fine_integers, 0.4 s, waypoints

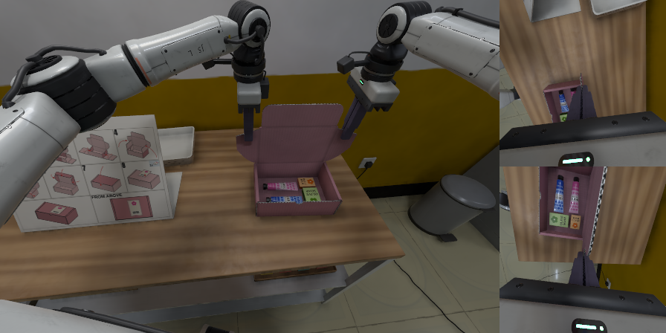R 640 -163 938, 9 2 -100, 97 23 9, 2. L 578 107 937, 8 2 -100, 97 22 8, 2. Base. Head 12 46. Camera 149 16 1263, 68 14 -72, 20 -98 0
64020,-16268,93778,19155,24190,1096,212,57761,10697,93742,19241,24187,1041,179,0,0,0,2008,8001

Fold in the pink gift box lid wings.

63373,-16298,93852,21622,22086,1109,353,57149,10463,93733,16527,25954,988,340,-1,-1,-1,2011,8002
